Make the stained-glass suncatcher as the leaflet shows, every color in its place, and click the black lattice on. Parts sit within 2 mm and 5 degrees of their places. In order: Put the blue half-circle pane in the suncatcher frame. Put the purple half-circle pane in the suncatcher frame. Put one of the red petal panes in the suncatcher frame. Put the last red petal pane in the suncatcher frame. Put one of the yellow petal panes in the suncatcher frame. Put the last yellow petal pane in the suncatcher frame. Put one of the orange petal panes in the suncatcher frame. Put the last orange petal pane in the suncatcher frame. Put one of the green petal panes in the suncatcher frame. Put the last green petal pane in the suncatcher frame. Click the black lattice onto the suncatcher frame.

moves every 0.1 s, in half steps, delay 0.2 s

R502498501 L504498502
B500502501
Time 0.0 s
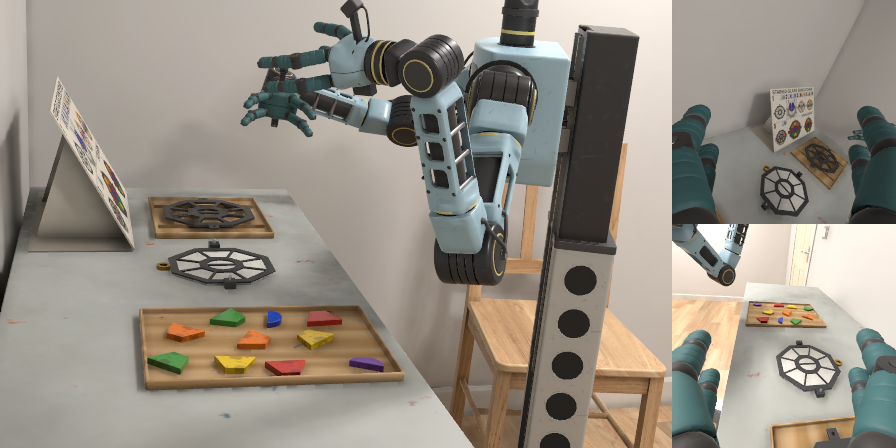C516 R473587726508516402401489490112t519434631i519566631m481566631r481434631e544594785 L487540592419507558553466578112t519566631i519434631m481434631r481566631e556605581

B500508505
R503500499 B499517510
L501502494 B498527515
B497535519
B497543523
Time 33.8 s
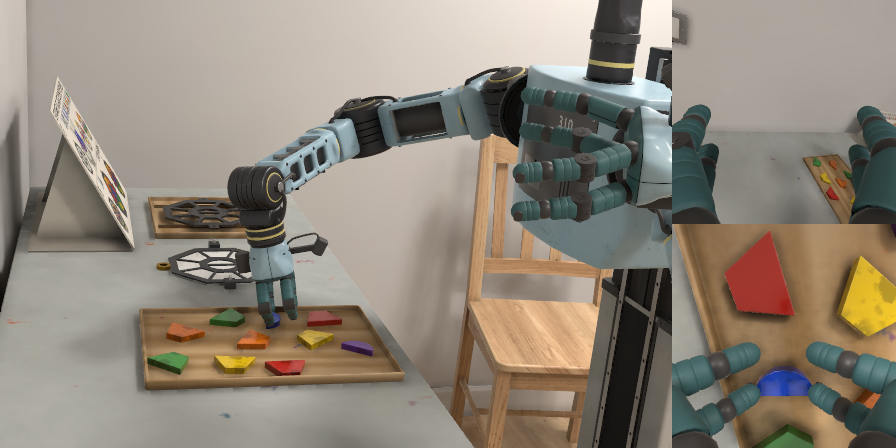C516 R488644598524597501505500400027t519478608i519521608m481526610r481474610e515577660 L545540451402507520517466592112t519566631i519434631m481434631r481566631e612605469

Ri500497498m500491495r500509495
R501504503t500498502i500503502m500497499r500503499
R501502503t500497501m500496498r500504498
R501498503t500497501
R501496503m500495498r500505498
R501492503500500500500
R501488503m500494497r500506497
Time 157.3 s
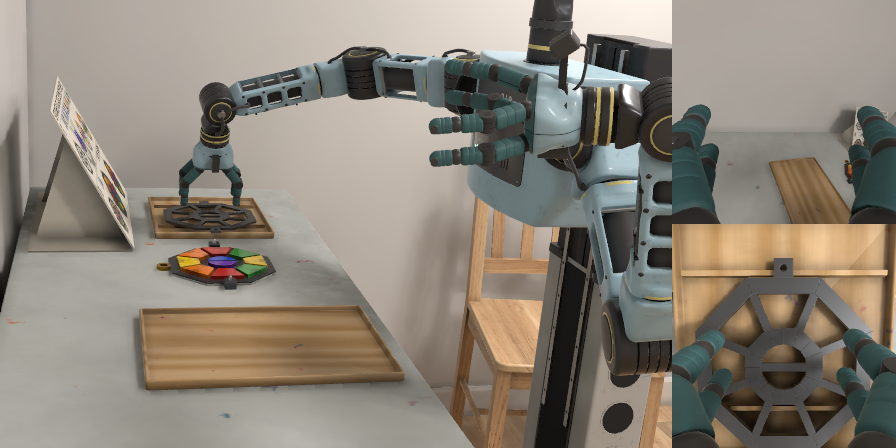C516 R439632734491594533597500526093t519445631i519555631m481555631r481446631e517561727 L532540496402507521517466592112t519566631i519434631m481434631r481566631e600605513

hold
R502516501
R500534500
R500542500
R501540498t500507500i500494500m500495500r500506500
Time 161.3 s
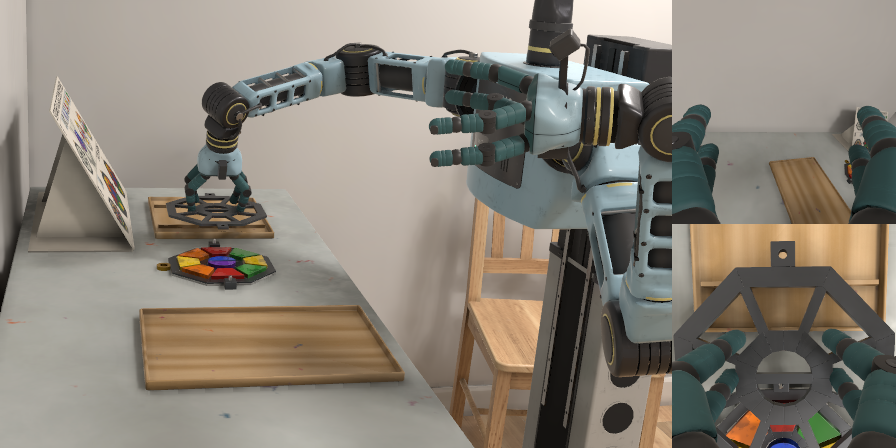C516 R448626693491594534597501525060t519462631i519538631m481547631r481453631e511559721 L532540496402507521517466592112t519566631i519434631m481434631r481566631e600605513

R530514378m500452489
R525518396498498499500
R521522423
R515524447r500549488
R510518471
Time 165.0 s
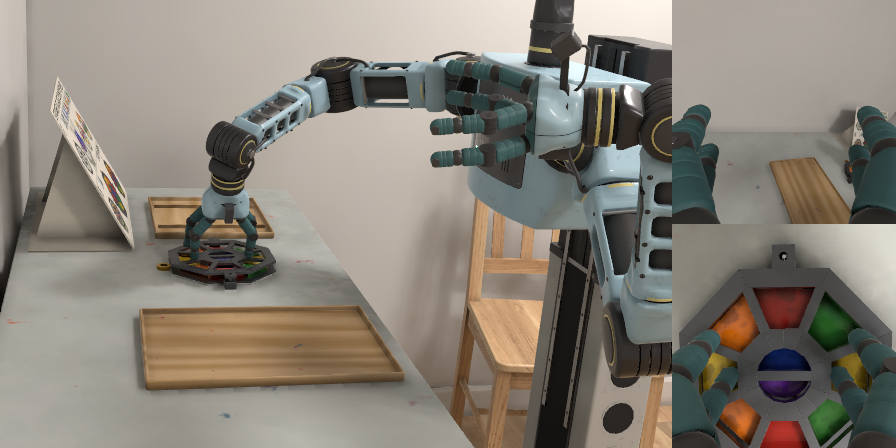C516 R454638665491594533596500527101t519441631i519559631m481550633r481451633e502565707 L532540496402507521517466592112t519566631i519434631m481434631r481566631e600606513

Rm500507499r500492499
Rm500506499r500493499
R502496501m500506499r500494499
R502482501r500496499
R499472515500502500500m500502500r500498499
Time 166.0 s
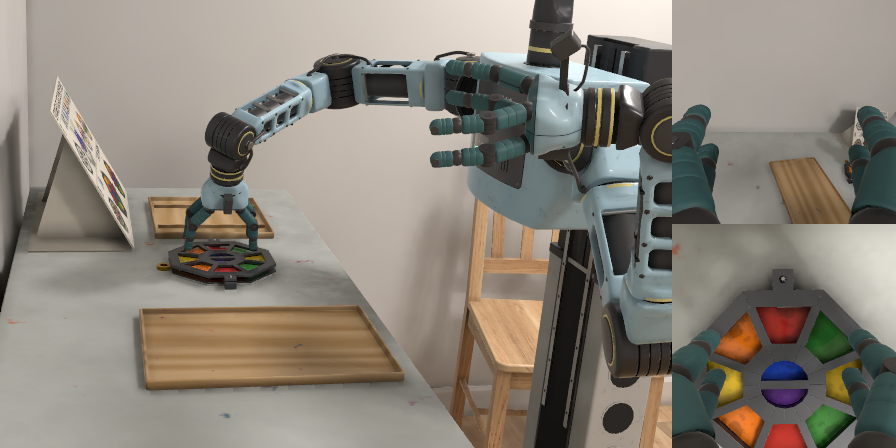C516 R453634671491594533597500526101t519441631i519559631m481559631r481440631e504564711 L532540496402507521517466592112t519566631i519434631m481434631r481566631e600606513

R496522525
R501524507
R502524501
R502524501
R502526501
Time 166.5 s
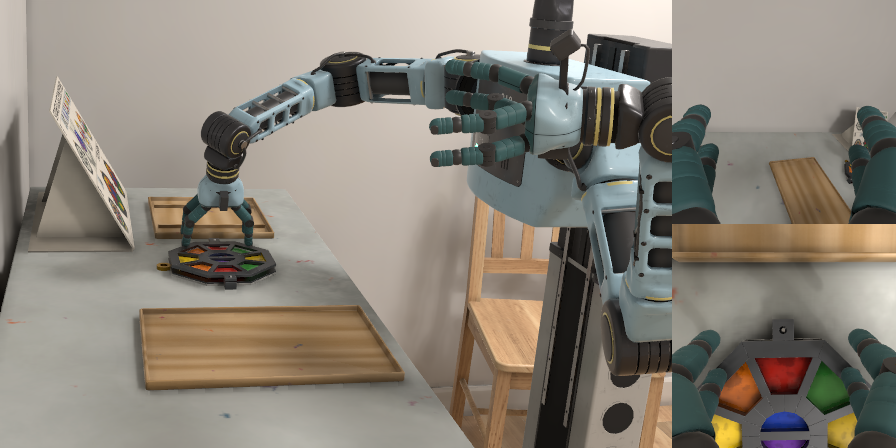C516 R450637681491594533597500526101t519441631i519559631m481559631r481441631e506563715 L532540496402507521517466592112t519566631i519434631m481434631r481566631e600605513

hold
R502516501
R502498501
R505484485r500501501
R513474453
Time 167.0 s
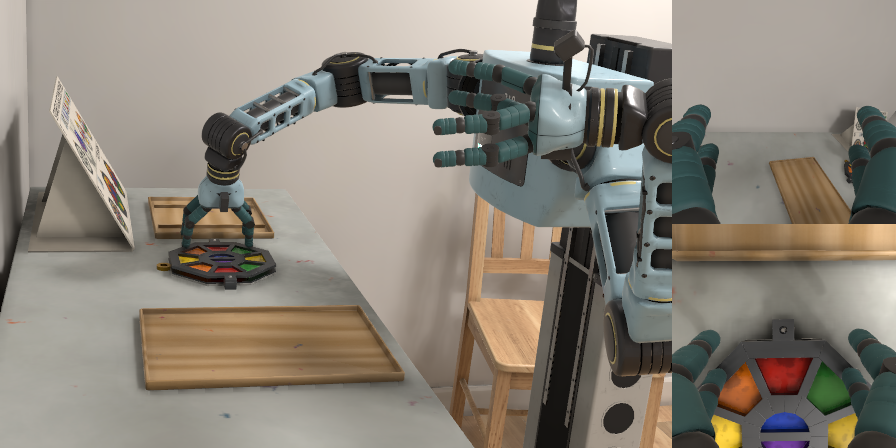C516 R450637681491594532597500526101t519441631i519559631m481559631r481440631e506564715 L533540496402507521518466592112t519566631i519434631m481434631r481566631e600605514

R525470414
R535478381
R540492368
R536504370
R530514396e468508426
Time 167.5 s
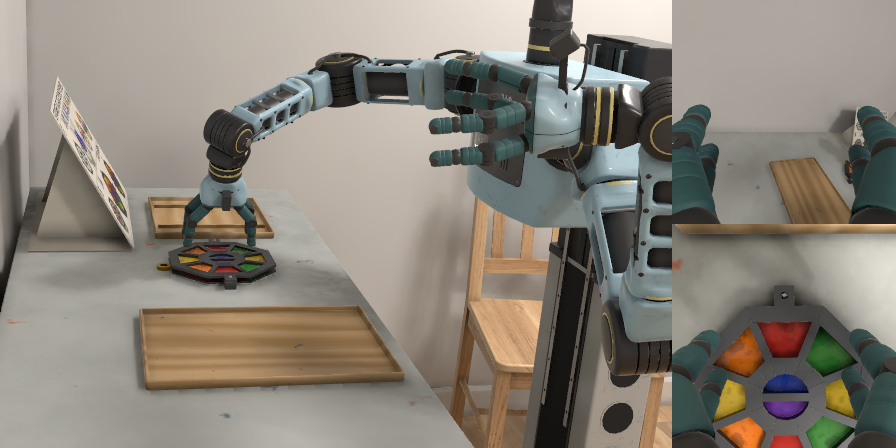C516 R453633667491594533597500526101t519441631i519559631m481559631r481441632e502564707 L532540496402507521517466592112t519566631i519434631m481434631r481566631e600605513

R519518436
R511520470
R506524492
R504526502
R501524503
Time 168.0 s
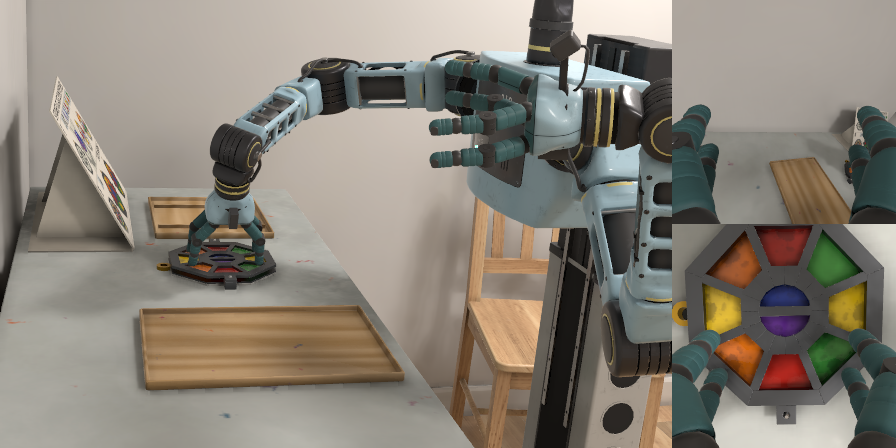C516 R458636650491594533597500526101t519441631i519559631m481559631r481441632e498565697 L532540496402507521517466592112t519566631i519434631m481434631r481566631e600605513

R501526503
Rr500500499
R501516503
R501498503
R499480511
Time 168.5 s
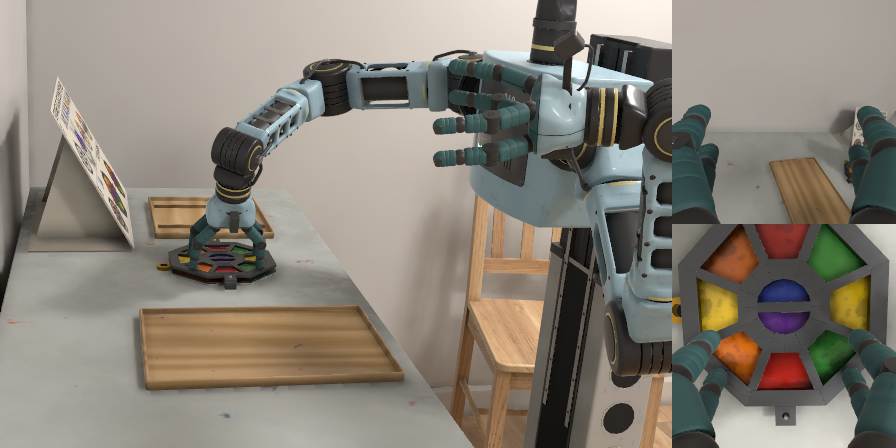C516 R458637650491594532597500525101t519441631i519559631m481559631r481441631e498566697 L533540496402507521518466592112t519566631i519434631m481434631r481566631e600605513

R495464527r500500501
R490454546
R488456563
R487466561
R490480542
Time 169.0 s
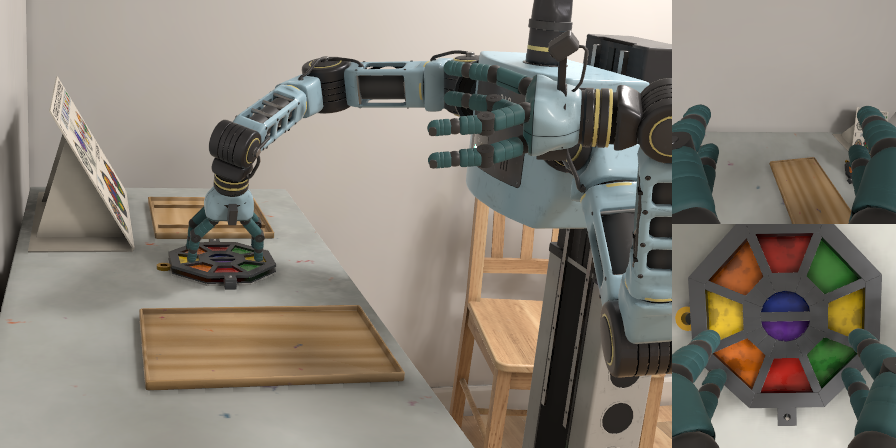C516 R457632654491594533597500526101t519441631i519559631m481559631r481441631e499563702 L532540496402507521517466592112t519566631i519434631m481434631r481566631e600605513

R495490522
hold
R501498503
hold
R502498501t500495500i500505500m500505500r500496500
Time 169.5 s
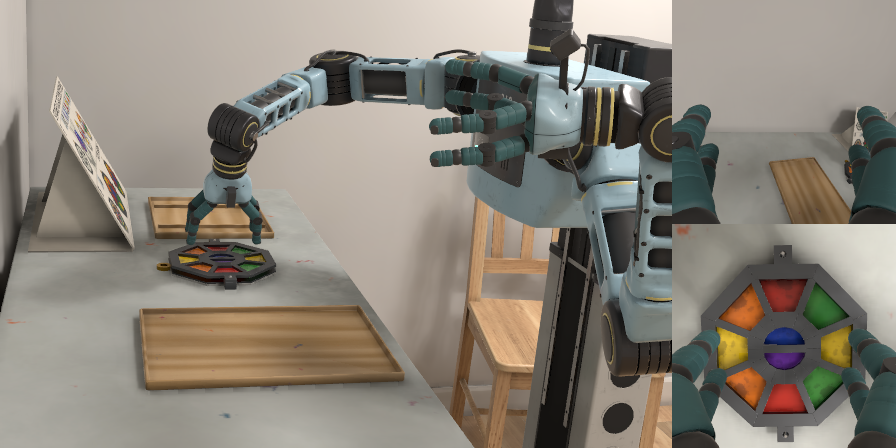C516 R455629661492594533597500526101t519441631i519559631m481559631r481441631e501562706 L532540496402507521517466592112t519566631i519434631m481434631r481566631e600605513

R507482504t500493500i500507500m500507500r500493500
R516462504t500494500r500494500
R532436507
R549420509
R563412512
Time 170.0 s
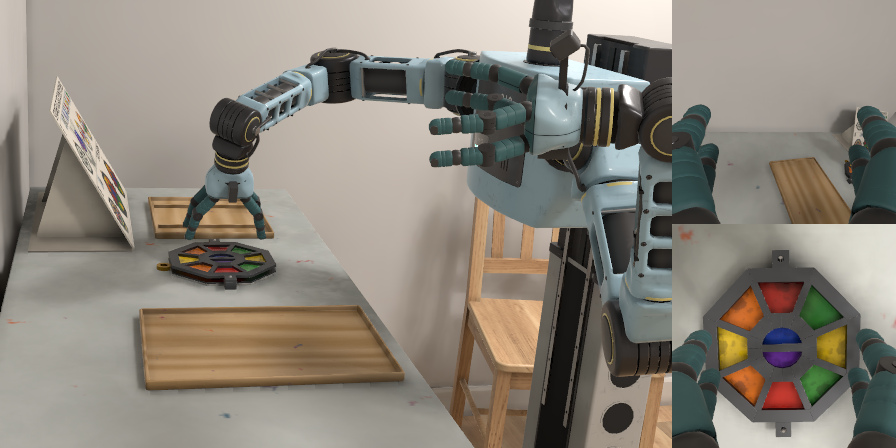C516 R457624661491594533597500526112t519434631i519566631m481566631r481434631e502560708 L532540496402507521517466592112t519566631i519434631m481434631r481566631e600605513

R570412513
R570424513
R565440513
R553464511
R541486507
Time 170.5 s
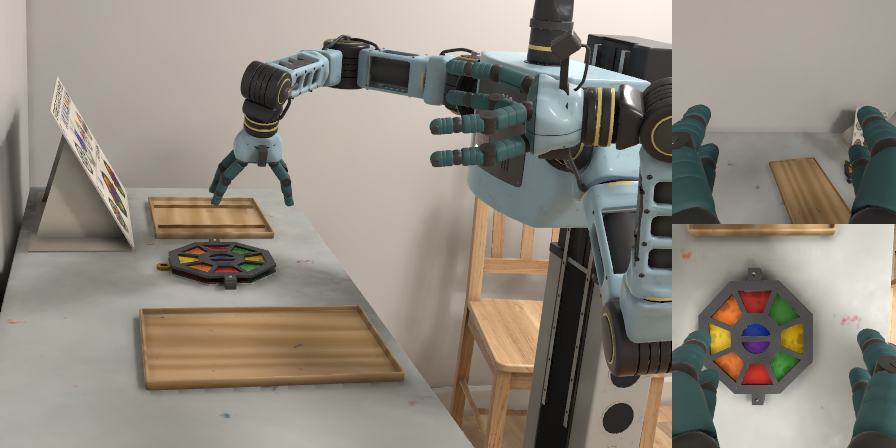C516 R470608663490594533597501526112t519434631i519566631m481566631r481434631e506555715 L532540496402507521517466592112t519566631i519434631m481434631r481566631e600605513

R526498506
hold
hold
hold
hold
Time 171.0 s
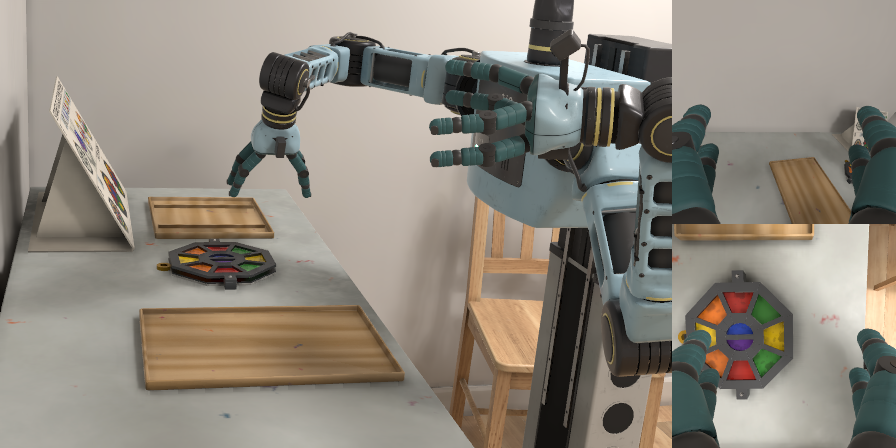C516 R475606664491594533597500526112t519434631i519566631m481566631r481434631e508555717 L532540496402507521517466592112t519566631i519434631m481434631r481566631e600605513

hold
R502500501
hold
hold
hold
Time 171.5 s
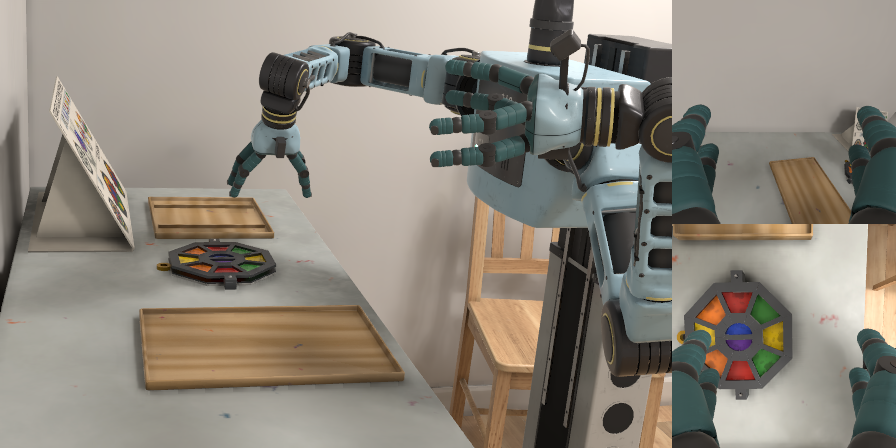C516 R475607664491594533597500526112t519434631i519566631m481566631r481434631e508555717 L532540496402507521517466592112t519566631i519434631m481434631r481566631e600605513

hold
hold
hold
hold
hold
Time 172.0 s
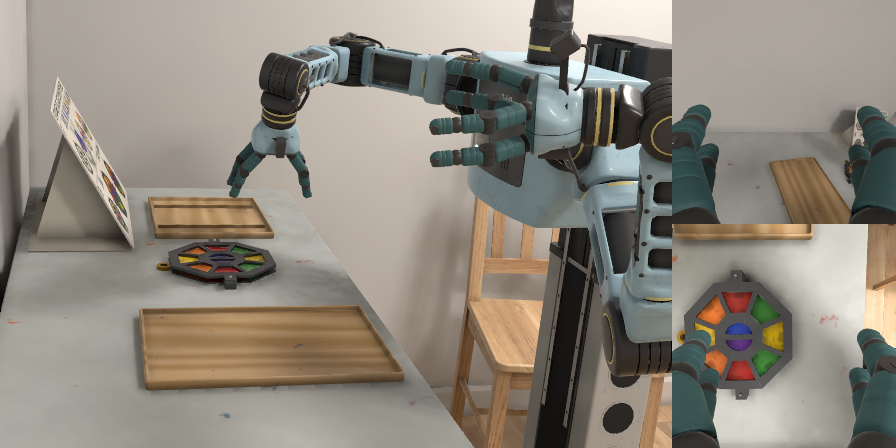C516 R475607664491594533597500526112t519434631i519566631m481566631r481434631e508555717 L532540496402507521517466592112t519566631i519434631m481434631r481566631e600605513

done
